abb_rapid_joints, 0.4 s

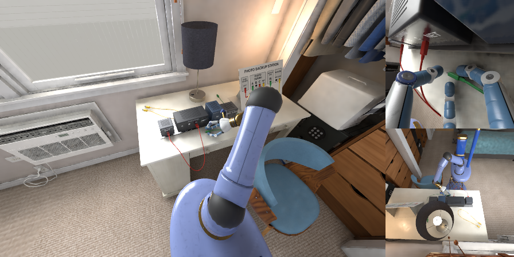R joints 44 43 -1 102 57 70 36, 494 -151 26, 39 72 -58, -28 -51 -82, 26, tips 0 -21 147, 18 10 147, -18 11 147. Torso joints 408. Base. Camera 14 125 655, 63 -22 -75, -33 -95 0
MoveAbsJ [44.1,42.9,-0.7,102.3,57.3,70.2,35.6], vmax, fine, tool0;
g_MoveTo 26.2;
Set_thumb [0.0,-20.9,146.7];
Set_index [18.4,10.5,146.9];
Set_middle [-18.4,10.6,146.7];
Set_torso [408.2];
Set_base [0.0,0.0,0.0];

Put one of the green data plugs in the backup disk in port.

MoveAbsJ [43.9,43.9,-0.5,102.3,57.9,69.2,34.8], vmax, fine, tool0;
g_MoveTo 23.6;
Set_thumb [0.0,-18.9,146.7];
Set_index [16.2,9.5,147.3];
Set_middle [-16.2,9.5,147.1];
Set_base [-0.1,0.0,0.0];
